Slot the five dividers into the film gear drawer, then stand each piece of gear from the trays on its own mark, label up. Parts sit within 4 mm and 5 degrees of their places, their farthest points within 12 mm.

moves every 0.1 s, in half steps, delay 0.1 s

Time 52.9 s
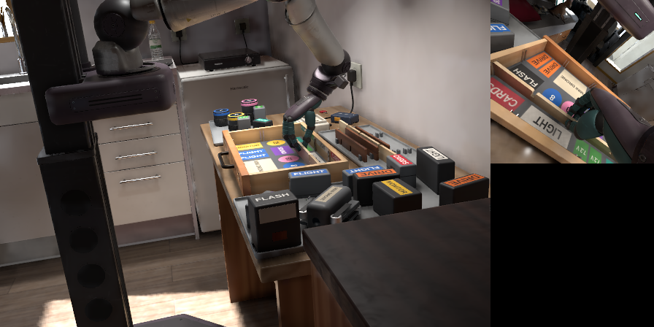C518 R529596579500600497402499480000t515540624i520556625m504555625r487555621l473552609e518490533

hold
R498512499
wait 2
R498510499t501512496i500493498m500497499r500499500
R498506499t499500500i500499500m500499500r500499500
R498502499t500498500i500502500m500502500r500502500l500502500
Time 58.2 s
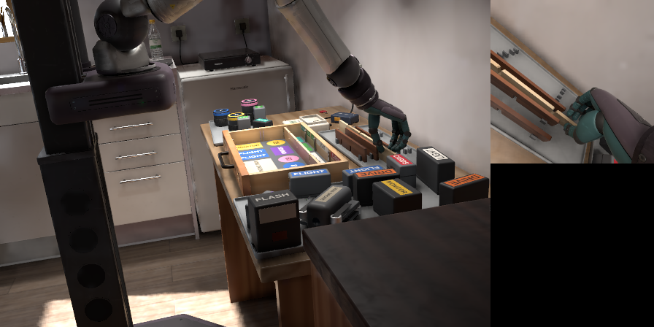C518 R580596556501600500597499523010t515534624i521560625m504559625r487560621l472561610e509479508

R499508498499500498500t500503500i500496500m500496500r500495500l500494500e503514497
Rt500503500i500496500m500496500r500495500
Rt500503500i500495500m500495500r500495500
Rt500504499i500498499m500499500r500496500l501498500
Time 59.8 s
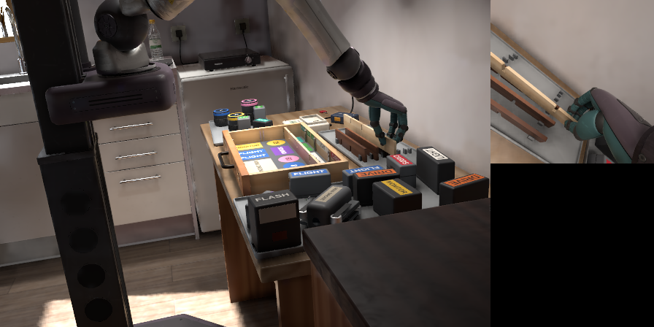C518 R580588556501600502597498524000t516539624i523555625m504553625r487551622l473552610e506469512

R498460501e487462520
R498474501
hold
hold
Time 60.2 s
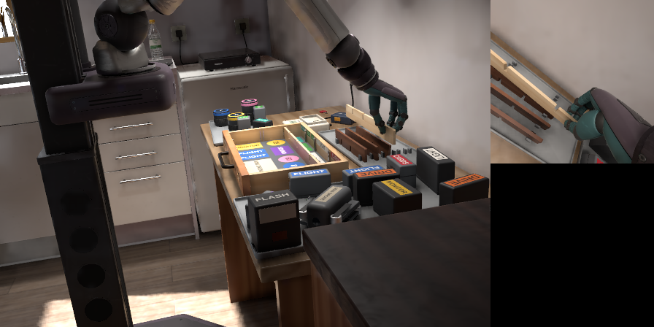C518 R580582556501600502597498523000t517539624i523555625m504553625r488551621l473552610e504464514

hold
Rt501528486i497483492m501494497
hold
hold
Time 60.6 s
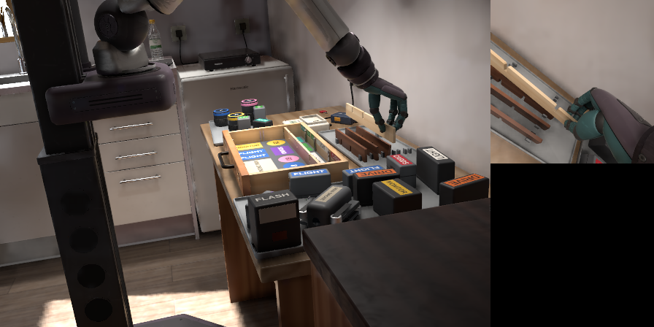C518 R580582556501600502597498524000t517538624i525554625m504553625r488551622l473552610e504464514

R489498497502500499500
R479496494
R464496492
R455494488502498499500
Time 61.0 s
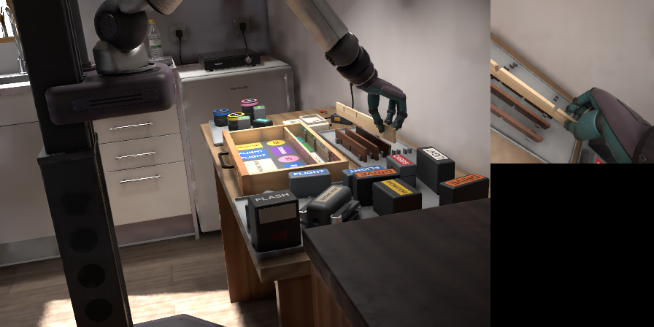C518 R579582556501600503597498524000t517538624i527553625m505553625r487552622l473552610e503464511

R442492488504498501500i493484492r501495497l501499499
R431492485
R422490483504498499500i492483492l502500499e458504421
R413492482i491484492m500495498r501496498l502499499e455510417
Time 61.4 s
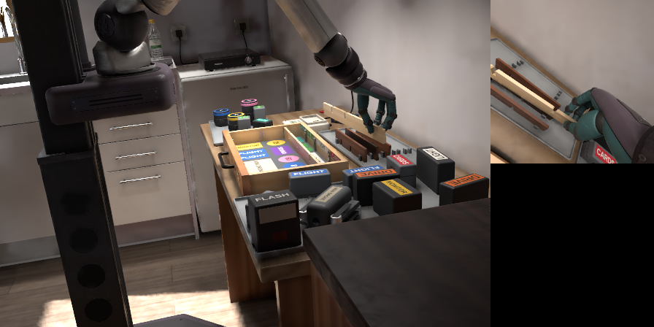C518 R570581554501600504597498524000t517537624i528552624m505552624r488552621l473551609e499464501

R411494481504496499500t501531485i493484492l499500500e453514418
R409496481t503529486i498483492l498501500e451512427
R409498483e451512433
R408498484
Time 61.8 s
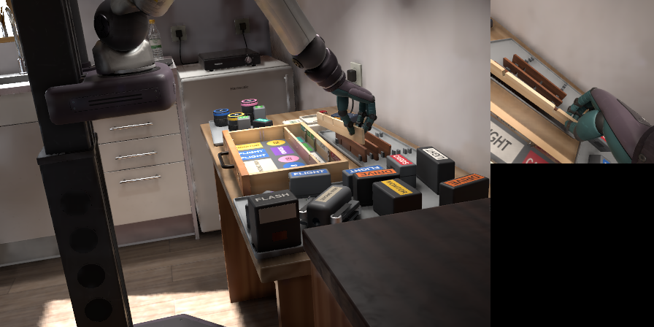C518 R557580551502600505597497526000t515538624i525554625m505553625r488551621l473552609e491466489

R407500482i495482491
R407500482499498498500
R407502482
R409502481i501484493r500499500e449516446
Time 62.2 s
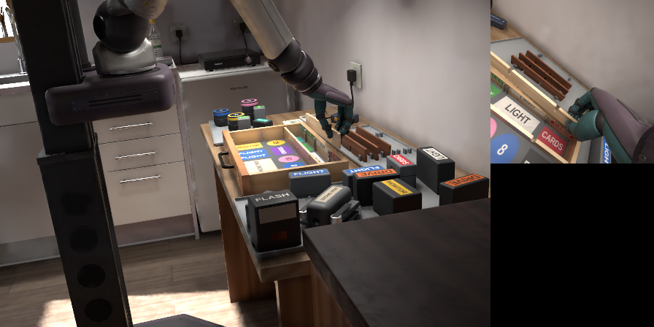C518 R543581548502600505596496526000t515539623i518555625m504553625r488549620l473552609e483468480

R409502481502498499500e445516448
R411500482e443516450
R416500483t502526487i500479491e443514454
R423500485500498500500e449512463
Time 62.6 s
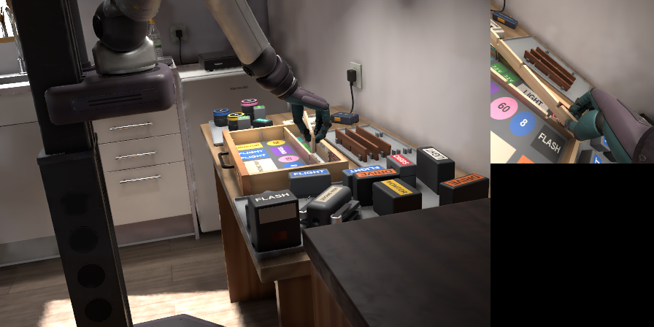C518 R530581545503600506596495527000t516540623i521557626m505553625r488550621l473552609e475470472

R434500488t502526488i500481492r500497499e455510469
R443500490
R456500492
R465500494t501525488m500493497
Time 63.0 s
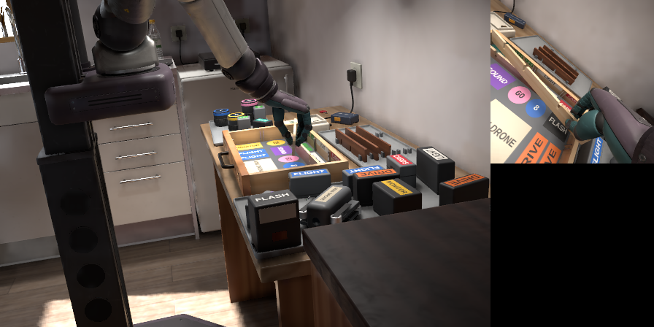C518 R520581543503600506596495527000t516541623i516557626m504553625r488548620l473552609e468472468

R478500496500498500500
hold
Rt500524489m501494497
hold
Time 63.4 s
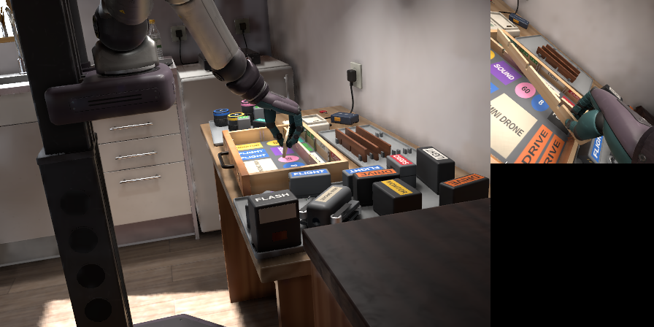C518 R516581543503600506596495528000t516541623i516557626m504553625r488548620l473552609e467472467

hold
R496504493501500496500t499525488i504480491
R494508487503500489500
R489516478506498484500
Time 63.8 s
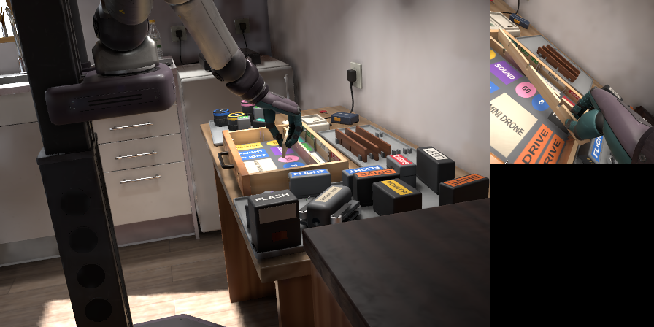C518 R516581542503600506596495528000t516541623i516557626m504553625r488548620l473552609e466472467

R489518476508498479500t498524488i502479491
R487520479507498481500
R490520486
R494518493504498493500t492527487i494482492m500499499
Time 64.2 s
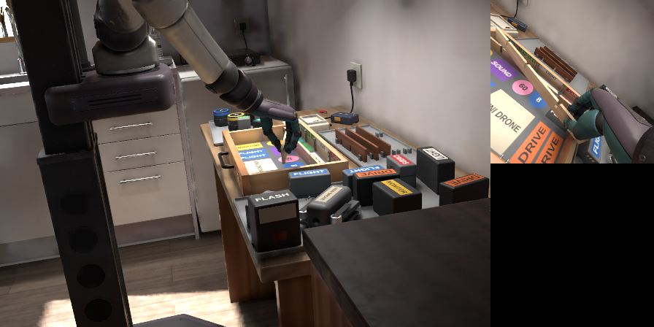C518 R515584539514599509595484528000t522538624i527556626m505549623r488547620l473552609e454486458

R498516499
hold
Rt491527487i494480491
hold
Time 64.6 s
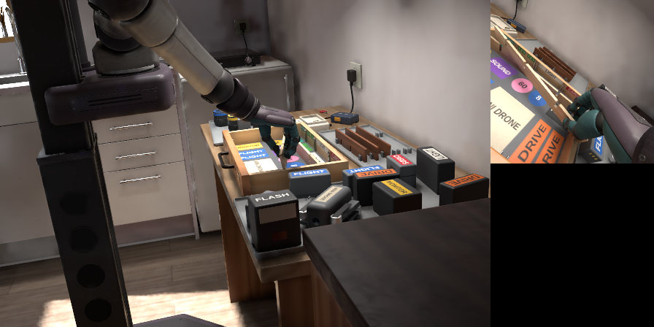C518 R515586538516598511594482528000t521539624i525557626m504550623r488547620l473552609e452490456

R498502501t491527487i494481492m500499500
hold
Rm500496498
Rt494523488i502478490m501491495
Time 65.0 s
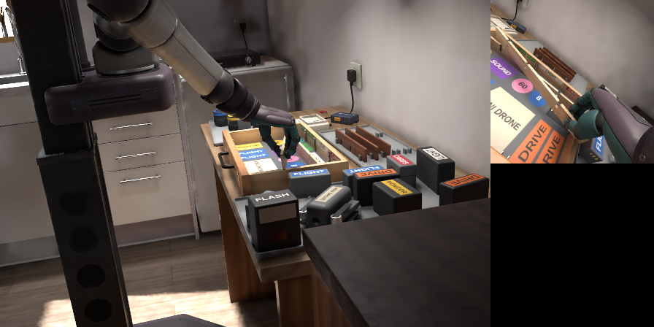C518 R515587538516598511594482528000t516541623i516558626m504553625r488548620l473552609e452490456

R499502498
R499502498499500502500t494520491i504481492m501493496
R504502499501500510500t493514494i503484494m500495497r500501500
R506500498501500518500t495509496i501489496m500497498
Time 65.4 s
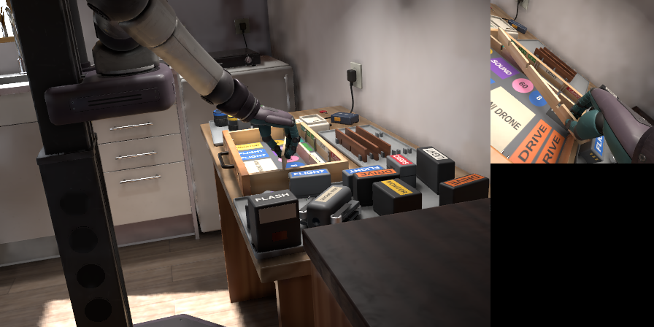C518 R515587538516598511594482528000t516541623i519558626m505553625r488548620l473552609e452490456

R506500500501500518500t497504499i498496499m500499500r500501500
R504500501500502513500t499500500i498501500m500502501l500501500e528466517
R502498501498504507500t499498500i498503500m500504501r500503500l500504500
R501498502495508504500t499496499i499505499m500505500r500505500l500506500
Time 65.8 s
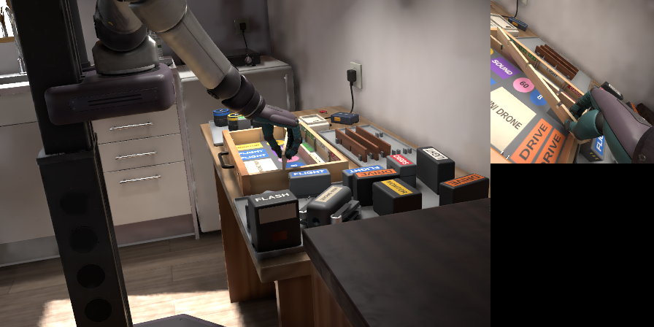C518 R515586538508599512596489528002t517539624i519559626m505553625r488548620l473552609e457483460

R501496504490510503500t498492500i500506499m500509500r500512501l500511500
R502496508490514503500i501503499m500507500l499508501
R504496513490514503500i501501500m499504500r499509501l500507501
R503498524494516502500i501499500m499501500
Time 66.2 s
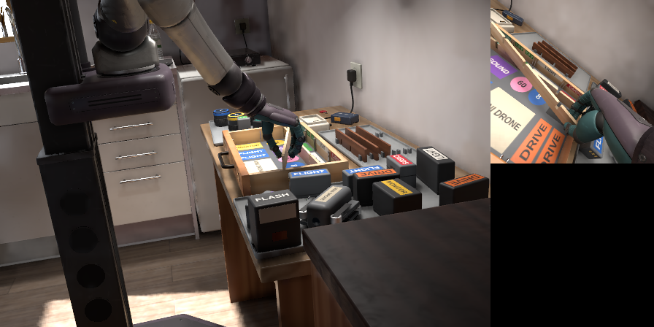C518 R516586538506599508597492523015t516532624i519565625m505562625r488559621l473562609e461481461

R505498538494518502500i502499500l500502500
R505500553496522501500e582540530
R507500565494524502500i501499500r500501500e600548543
R507500573495524504500e605554552
